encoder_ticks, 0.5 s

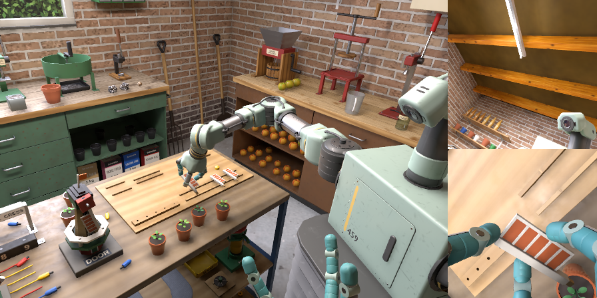R joints 86 91 -95 111 91 -96 -74, 371 -608 137, 16 -37 -91, -57 72 -39, 41, tips 0 -32 147, 29 17 147, -17 10 147. L joints 15 22 -10 135 -30 35 -89, 340 116 475, 5 -56 82, -6 82 57, 142, tips 0 82 147, 71 -41 147, -71 -41 147. Torso joints 401. Base. Camera 557 379 813, -27 -84 -48, -96 28 5
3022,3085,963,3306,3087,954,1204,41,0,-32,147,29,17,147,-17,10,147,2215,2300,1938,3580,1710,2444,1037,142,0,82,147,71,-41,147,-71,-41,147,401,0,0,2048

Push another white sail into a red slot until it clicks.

3146,2848,875,3444,3115,544,1679,26,0,-31,147,21,15,145,-10,9,144,2215,2299,1939,3581,1707,2445,1040,142,0,82,147,71,-41,147,-71,-41,147,401,0,0,2048
